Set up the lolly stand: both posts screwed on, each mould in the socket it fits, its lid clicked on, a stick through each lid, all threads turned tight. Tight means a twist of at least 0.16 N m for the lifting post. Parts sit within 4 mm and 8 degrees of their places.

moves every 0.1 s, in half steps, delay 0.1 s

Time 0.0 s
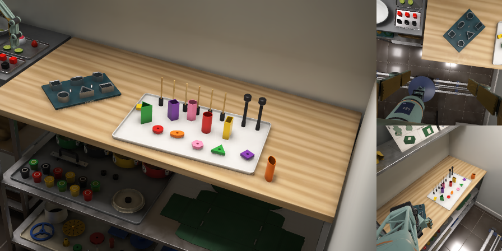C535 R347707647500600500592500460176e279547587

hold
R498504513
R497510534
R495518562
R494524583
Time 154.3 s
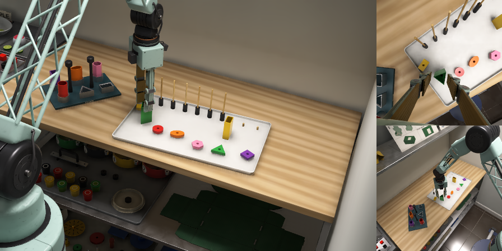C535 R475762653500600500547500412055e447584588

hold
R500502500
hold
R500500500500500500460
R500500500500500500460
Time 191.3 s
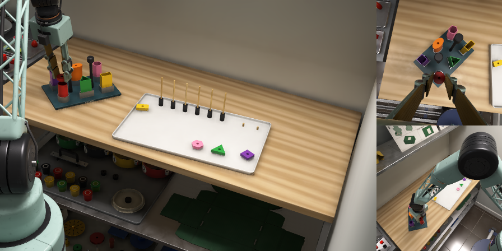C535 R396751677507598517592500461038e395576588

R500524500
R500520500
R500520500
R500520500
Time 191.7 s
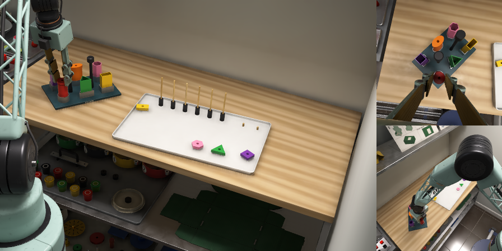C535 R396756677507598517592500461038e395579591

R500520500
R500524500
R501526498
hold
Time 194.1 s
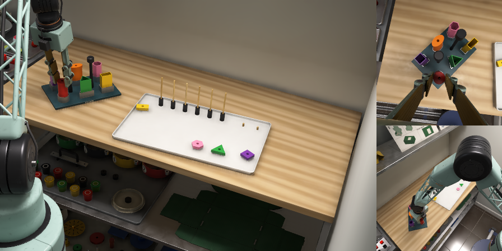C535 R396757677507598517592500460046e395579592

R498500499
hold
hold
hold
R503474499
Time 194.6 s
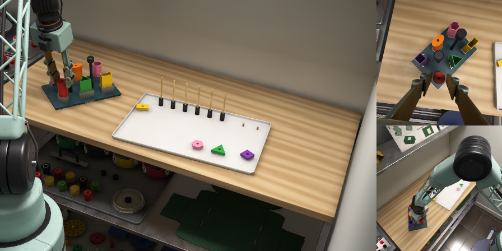C535 R396757677507598517592500461050e395579592

R509448495500500500504
R533432480
R559438468498496499500
R582454457497492501500
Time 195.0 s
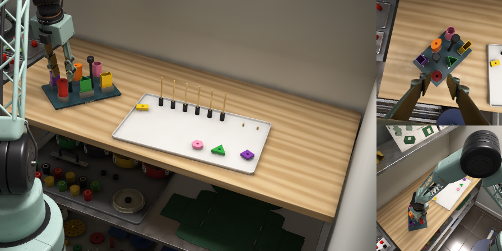C535 R399748675507598517592500461054e397574585

R594474451498488499500
R600492452498486499500
R600500452498486499500
R602504453498488499500
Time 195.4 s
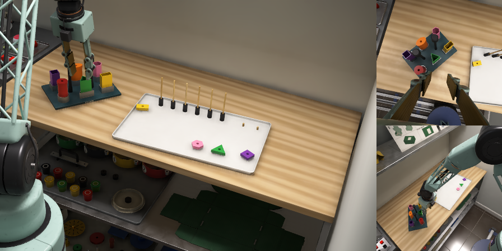C535 R418741665505598518595501469054e409567575

R600508452496488498500
R600510452497486496500
R602512453497486496500
R602512453499488497500
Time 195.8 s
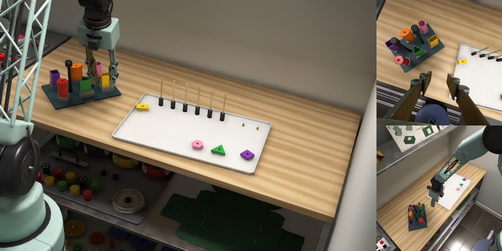C535 R440742655503598518598501479054e422565570

R601512454499488497500
R600512452497486496500
R600514452497486496500
R602514453499488497500
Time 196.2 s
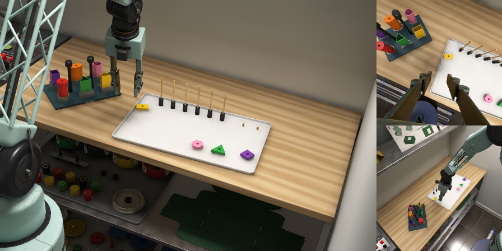C535 R463745645501598518599501490054e436565567

R602514453499488497500
R600516452497486496500
R599516454497486496500
R599518454499486497500
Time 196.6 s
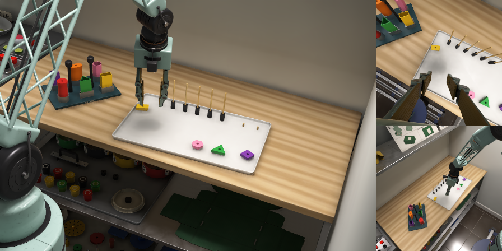C535 R485748635498598518600502501054e450567562

R602518453499488497500
R600524452500488496500
R596530454500488496500
R587536459500488496500
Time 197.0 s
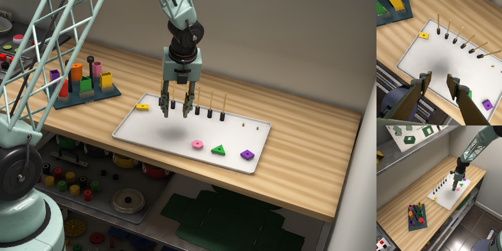C535 R506752624496598518599502511054e466571558

R574544464497488496500
R554548474497492496500
R534548485
R514540493500500496500
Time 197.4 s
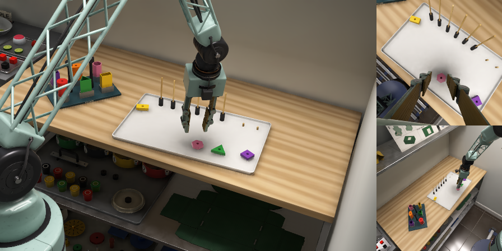C535 R524762616495598518598502520054e482580558

R504528500
R500514500499500497500
hold
hold
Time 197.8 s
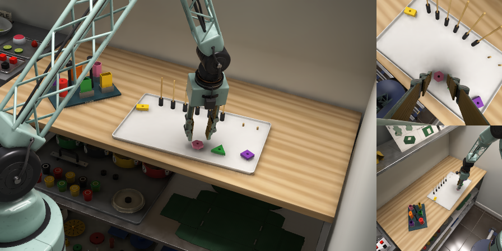C535 R525767616496598518598500520054e483583560

hold
R500516500
R500530500
R500536500
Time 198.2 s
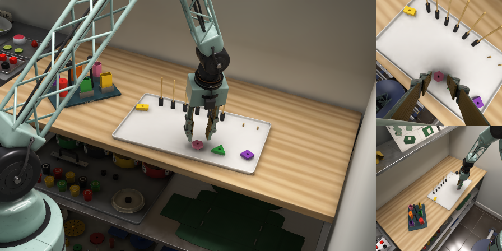C535 R525768616496598518598500520054e484583560

R498530499
R498524499
R500516500
hold
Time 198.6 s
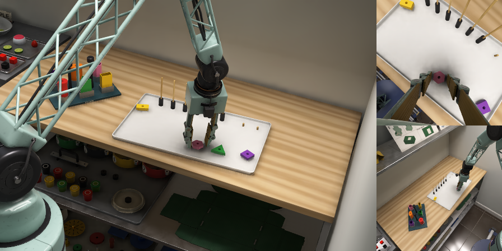C535 R525775616496598517598500520054e487588563

R500500500
hold
R500500500500500500460
R500500500500500500460
R500500500500500500460
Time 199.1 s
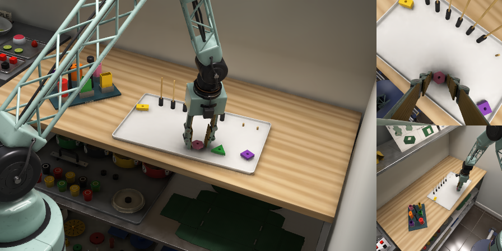C535 R525776616496598518598500520052e487588564

R500500500500500500460
R500500500500500500490
R500500500500500500490
R500500500500500500490
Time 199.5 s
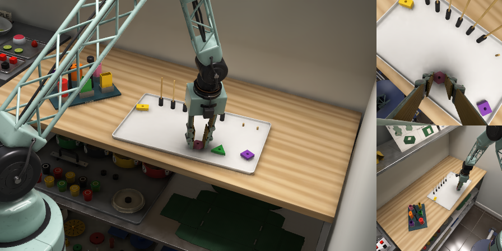C535 R525776616496598518598500520037e487588564

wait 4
R499476502
R495450506
R480430519500502500500
R463430538
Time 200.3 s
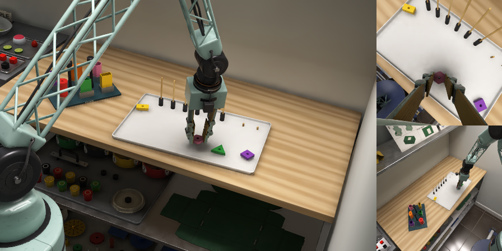C535 R524768617497598518598500520037e484584561

R446436554497504501500
R439446564
R434458571499504502500
R430464573502504501500
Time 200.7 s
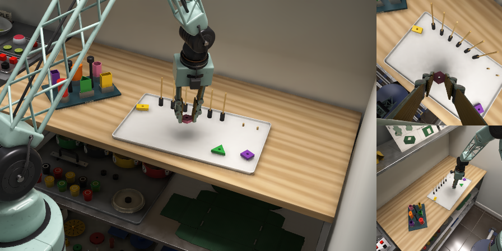C535 R512755629498599517598499517037e471576562

R430470575504504502500
R430474575503504504500
R430476575503504504500
R431478578503504504500
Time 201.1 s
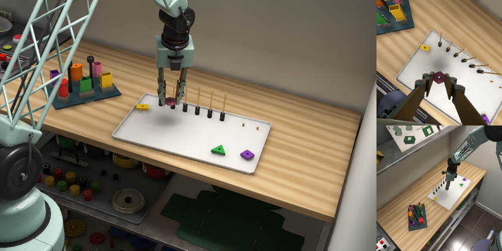C535 R497748645499599517599499513037e458574568

R429480577504504502500
R429480577504504502500
R427480576502504501500
R429480577501506503500
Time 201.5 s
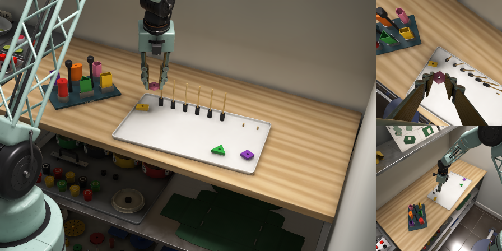C535 R479743664499599517600499509037e445574576

R429482577
R430484575504504502500
R427484576504504502500
R427482576504504502500
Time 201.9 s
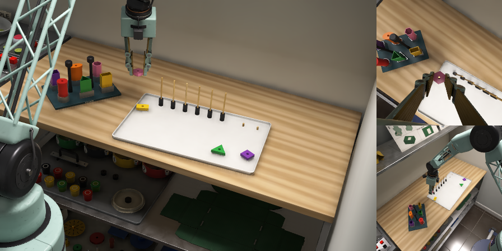C535 R463739680500599516600499505037e435577583

R429484577504504502500
R428486574504504502500
R428488574504504502500
R425490575504506502500
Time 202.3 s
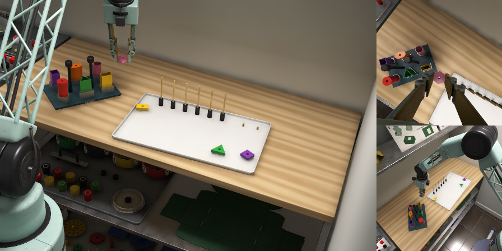C535 R449736695500599517600499502037e428580589

R426496574
R427506572504504502500
R433520564
R441532552
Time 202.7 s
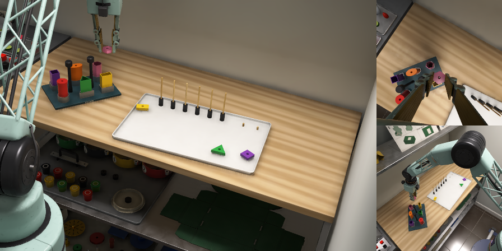C535 R433736710501599517600500498037e419586598

R455542539
R468548527
R480544515
R490540507
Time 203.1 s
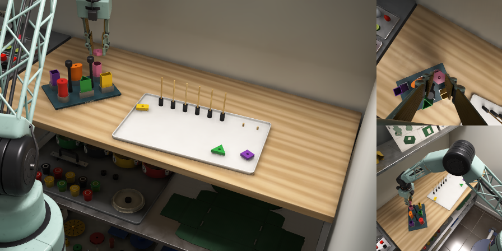C535 R424745718500599517600500498037e414594606

R497528501
R500520500
R501510498
hold
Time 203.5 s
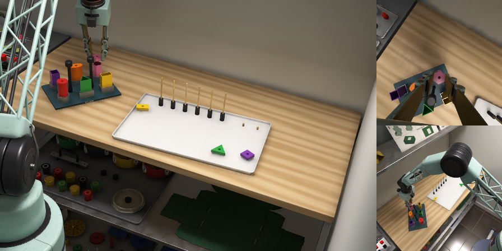C535 R423751719500598518600500499037e414597609

hold
R500500500
R500504500
R500510500
R500518500
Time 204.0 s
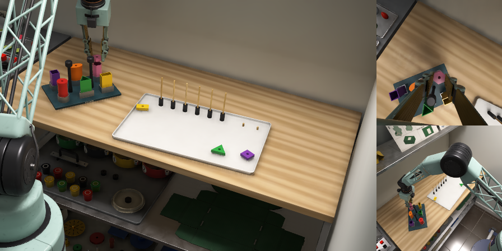C535 R423751718500598518600500499037e414597609

R500522500500502500500
R500522500
R500520500
R500518500
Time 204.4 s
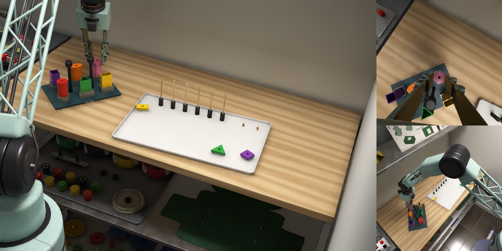C535 R423756719500598518600500498037e414600611

R500520500
R500526500
hold
hold
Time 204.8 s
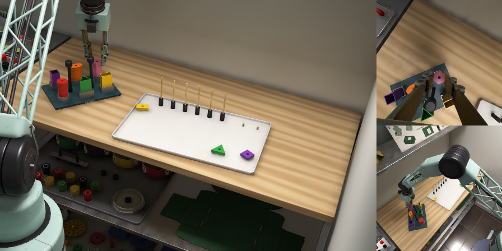C535 R423756719501598518600500498037e414600611

R501510498
R501494498
R501482498
R500472500
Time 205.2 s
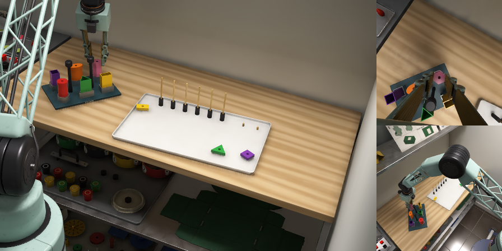C535 R423756718500598518600500498037e414600611

R500476500
R499486502
R499494502
R500498500
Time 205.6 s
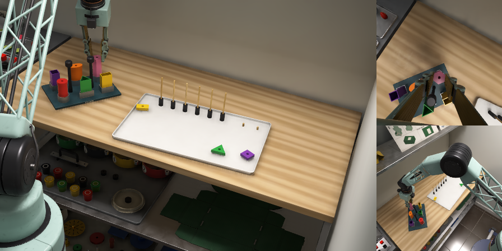C535 R423751719500598518600500498037e414597609

hold
hold
R500514500
R500526500
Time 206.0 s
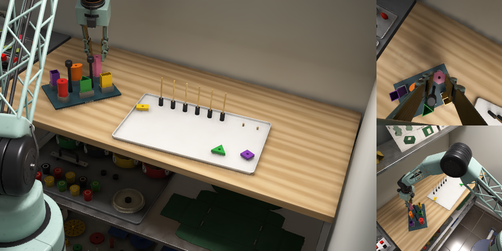C535 R423751719500598518600500498037e414597609

R500528500
R500516500500500500510
R500506500
R500504500
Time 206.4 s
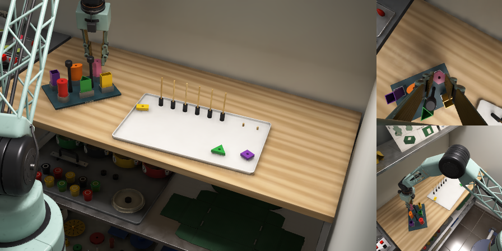C535 R423756719500598518600500498041e414600611

hold
hold
hold
R503476499
R509450495
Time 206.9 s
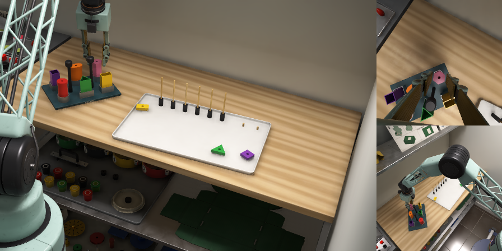C535 R423756718500598518600500498047e414599610

R529428485
R551428475
R571442461500498500500
R582460448498496499500
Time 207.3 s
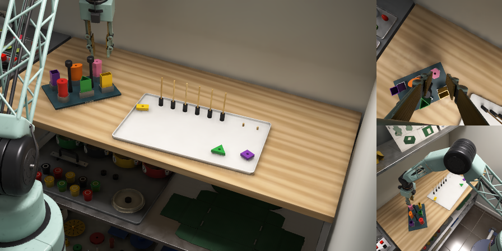C535 R429743716500598518600500498047e417592604

R587478441498492499500
R587488437497488501500
R587496432497486501500
R587500432496486498500
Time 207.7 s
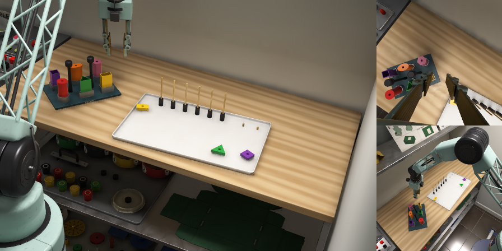C535 R447737703499598519600500504047e427584594

R584504433496488498500
R582506432496488498500
R583510431496486498500
R583508431496486498500
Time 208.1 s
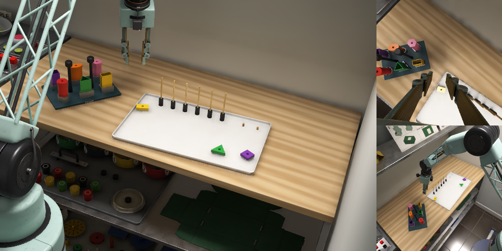C535 R468738687497598518599500516047e441579585

R583510431496488498500
R582510432498488499500
R582512432498486499500
R583512431496486498500
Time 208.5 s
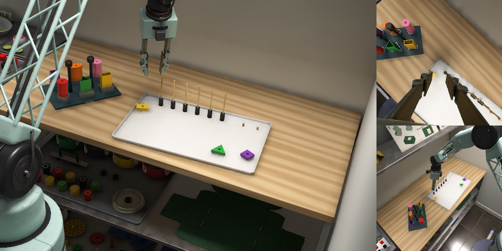C535 R484740673495598518597501524047e449578580

R582512432496488498500
R582512432497488496500
R583512431499488497500
R582512432498486499500
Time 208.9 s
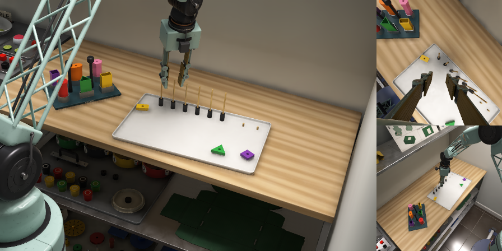C535 R503742659494598517594500534047e460578573

R582512432498486499500
R582514432497488496500
R582514432497488496500
R582514432498486499500
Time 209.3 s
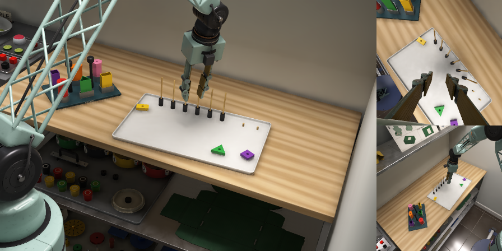C535 R521745644492598516590500544047e472580566

R584514433498486499500
R584514433499488497500
R581518434499488497500
R582522432499488497500
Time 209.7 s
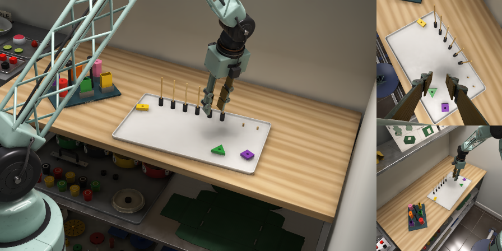C535 R539748629490598515585500553047e484583559

R581524434498488499500
R578530437498486499500
R573538443499488497500
R560544451499490497500
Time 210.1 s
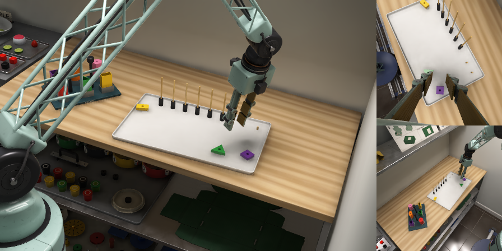C535 R557753615488598514579501562047e497589553

R543548465499494497500
R525548479499496497500
R511536490
R504526497
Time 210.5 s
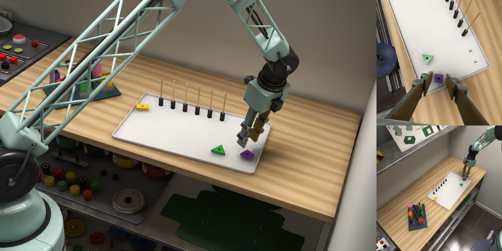C535 R567763606486598514575501566047e508597550

hold
hold
hold
hold
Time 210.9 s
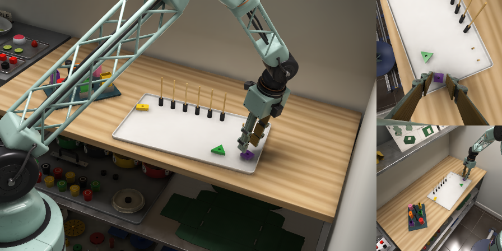C535 R568767606487598514575500566047e509599551

R500516500
R500530500
R499538502
R500532500
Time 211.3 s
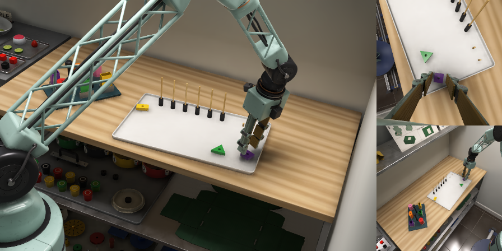C535 R568770606488598514575500566047e510600552

R500524500
R500514500
R498504499
R500502500
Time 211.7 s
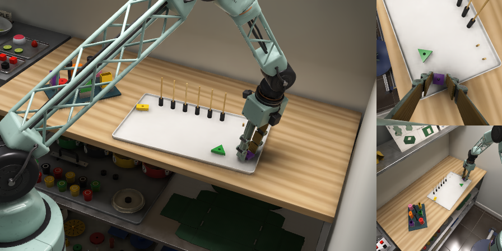C535 R568775606488598514575500566047e512604553

hold
R500500500500500500460
R500500500500500500460
R500500500500500500460
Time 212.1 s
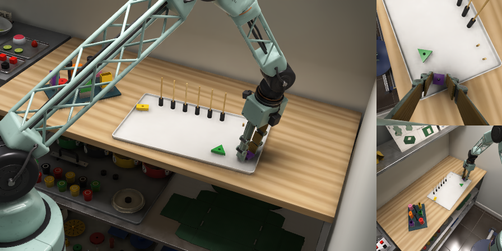C535 R568775606488598514575500566046e512604553

R500500500500500500460
hold
hold
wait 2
R498474499
